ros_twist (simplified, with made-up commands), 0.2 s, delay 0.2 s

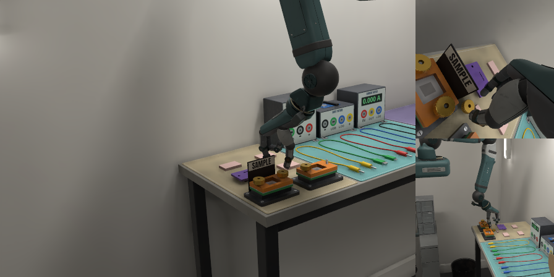R 439 65 52, 2 -8 -100, 97 26 0, 18, tips 15 23 124, 15 69 126, 6 44 74. Camera -325 759 430, 80 -52 -29, -56 -82 -8

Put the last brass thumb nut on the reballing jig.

twist: {linear: {x: 0.000, y: 0.000, z: 0.000}, angular: {x: 0.00, y: 0.00, z: 0.00}}
gripper: {position: 0.018}
thumb: {thumb_x: 0.000, thumb_y: 0.000, thumb_z: 0.000}
index: {index_x: 0.000, index_y: 0.000, index_z: 0.000}
middle: {middle_x: 0.000, middle_y: 0.000, middle_z: 0.000}
